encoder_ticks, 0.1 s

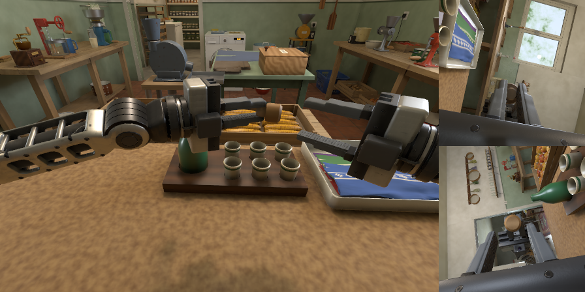R joints 84 60 -84 123 143 -5 35, 450 -35 1019, 40 91 -1, 0 -1 -100, 46. L joints 68 59 -66 123 65 -12 109, 473 50 1018, 53 -85 -2, 1 -2 100, 15. Torso joints 272. Base. Head 15 33. Camera 126 23 1166, 81 22 -54, 26 -97 0
3005,2734,1092,3444,3671,1994,2445,46,2827,2714,1301,3453,2785,1906,3284,15,272,0,0,2048,2219,2423

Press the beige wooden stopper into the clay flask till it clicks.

3008,2732,1085,3448,3669,2008,2447,46,2802,2699,1324,3452,2748,1900,3306,10,272,0,0,2048,2219,2423
